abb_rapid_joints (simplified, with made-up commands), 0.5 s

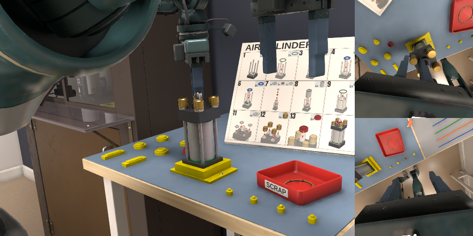R joints 126 62 -113 124 -72 89 -108, 361 -248 251, 1 0 -100, -23 -97 0, 78. L joints 96 21 -95 91 -85 87 -150, 471 53 173, 1 1 -100, -63 -78 -1, 27. Torso joints 416. Base. Camera -113 -530 310, 65 73 -22, 73 -68 -8
T_ROB_R: MoveAbsJ [125.9,61.7,-112.8,123.9,-71.9,88.7,-107.8], v10, fine, tool0;
T_ROB_R: g_MoveTo 77.7;
T_ROB_L: MoveAbsJ [95.8,21.5,-95.3,91.0,-85.3,87.0,-149.8], v10, fine, tool0;
T_ROB_L: g_MoveTo 26.6;
Set_torso [416.2];
Set_base [0.0,0.0,0.0];

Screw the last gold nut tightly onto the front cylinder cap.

T_ROB_R: MoveAbsJ [125.5,61.8,-113.0,124.1,-72.4,88.3,-107.7], v10, fine, tool0;
T_ROB_L: MoveAbsJ [97.1,21.5,-96.0,91.0,-83.8,86.7,-134.3], v30, fine, tool0;
T_ROB_L: g_MoveTo 25.9;
Set_torso [419.7];
Set_base [-0.1,0.0,0.0];
